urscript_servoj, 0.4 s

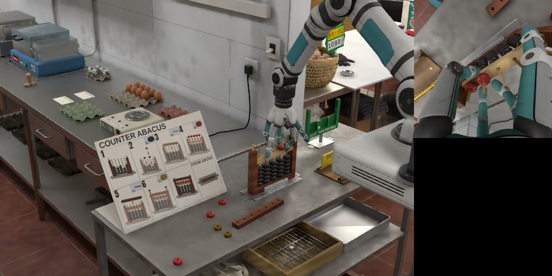R joints 8 50 94 0 36 -9, 622 -73 155, 0 0 -100, 100 3 0, 34, tips 0 -25 146, 98 -32 140, 15 21 146, -15 20 145, -99 -32 140. Torso joints 866. Base. Camera -635 1212 987, 73 -55 -41, -61 -79 0
servoj([0.1318, 0.8715, 1.6372, 0.0071, 0.6344, -0.1643])
rq_move(199)
set_thumb([0.000, -0.025, 0.146])
set_index([0.098, -0.032, 0.140])
set_middle([0.015, 0.021, 0.146])
set_ring([-0.015, 0.020, 0.145])
set_little([-0.099, -0.032, 0.140])
set_torso([0.866])
set_base([0.000, 0.000, 0.0000])

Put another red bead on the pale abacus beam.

servoj([0.0977, 0.7562, 1.6705, 0.0056, 0.7159, -0.1198])
rq_move(190)
set_thumb([0.000, -0.028, 0.147])
set_index([0.111, -0.037, 0.130])
set_middle([0.017, 0.022, 0.147])
set_ring([-0.016, 0.023, 0.146])
set_little([-0.112, -0.036, 0.130])
